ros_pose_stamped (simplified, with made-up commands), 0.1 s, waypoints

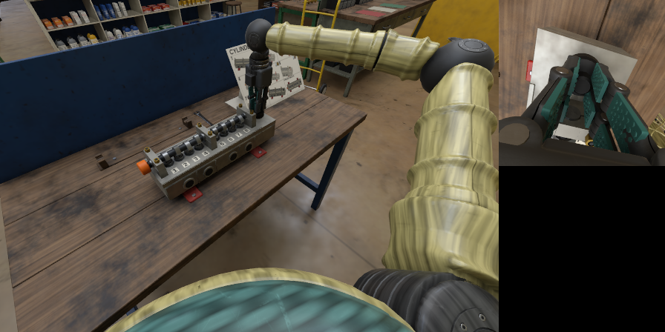R 771 -333 149, 1 -1 -100, -94 -35 -1, 17. Base. Camera 124 -31 572, 63 -26 -73, -38 -92 0
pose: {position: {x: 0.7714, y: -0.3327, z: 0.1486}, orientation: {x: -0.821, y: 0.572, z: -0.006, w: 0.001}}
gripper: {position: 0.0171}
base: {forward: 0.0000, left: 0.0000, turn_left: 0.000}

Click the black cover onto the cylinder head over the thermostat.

pose: {position: {x: 0.7714, y: -0.3322, z: 0.1416}, orientation: {x: -0.817, y: 0.577, z: -0.004, w: 0.000}}
gripper: {position: 0.0093}
base: {forward: 0.0003, left: 0.0001, turn_left: 0.000}
